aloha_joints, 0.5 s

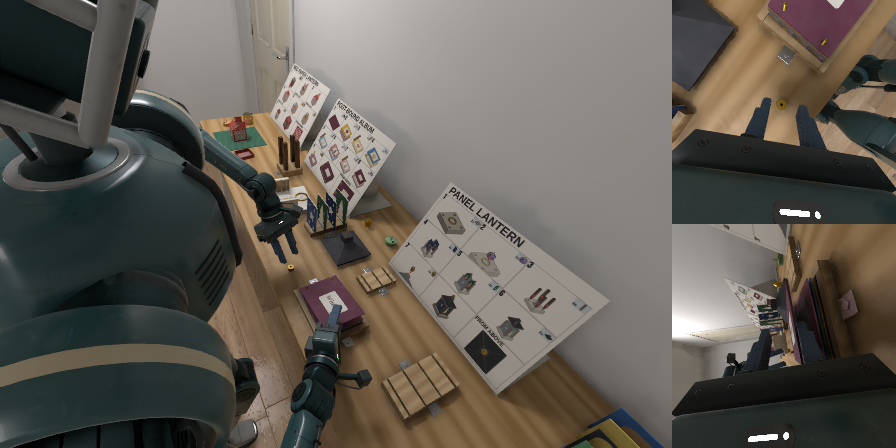R joints 1 31 -54 106 56 -1 -137, 352 31 67, 55 81 -18, 4 -24 -97, 36. L joints -15 77 -25 128 -120 44 -16, 294 265 60, 22 -36 -91, -85 -52 0, 36. Torso joints 473. Base. Camera 164 -336 714, 31 69 -66, 93 -35 7
[-0.264, 1.351, -0.435, 2.242, -2.092, 0.773, -0.271, 0.33, 0.011, 0.542, -0.947, 1.844, 0.969, -0.019, -2.389, 0.33, 0.473, 0.000, 0.000, 0.000]

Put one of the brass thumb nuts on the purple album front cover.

[-0.261, 1.349, -0.436, 2.241, -2.090, 0.776, -0.274, 0.33, -0.122, 0.583, -0.680, 2.090, 0.985, -0.264, -2.378, 0.33, 0.473, 0.000, 0.000, 0.000]
